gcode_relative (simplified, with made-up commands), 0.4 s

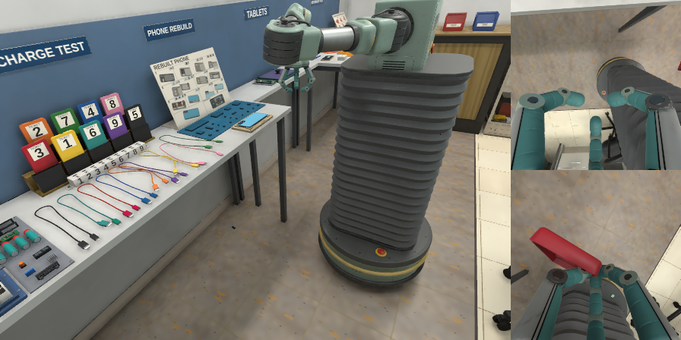R 193 -411 602, -2 -26 -97, -100 6 0, 0, tips 0 -10 146, 5 3 146, -5 3 146. L 315 267 989, 0 0 -100, 45 -89 0, 36, tips 0 26 133, 23 -13 133, -22 -13 133. Base. Camera -133 1200 1310, 49 -68 -54, -84 -54 -8

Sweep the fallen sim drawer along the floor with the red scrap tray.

T1 G91 G1 X-26.3 Y-3.9 Z-29.5 A-4.4 B0.5 C11.4 S25.3
T2 G91 G1 X0.0 Y0.0 Z0.0 A0.0 B0.0 C0.0 S36.7
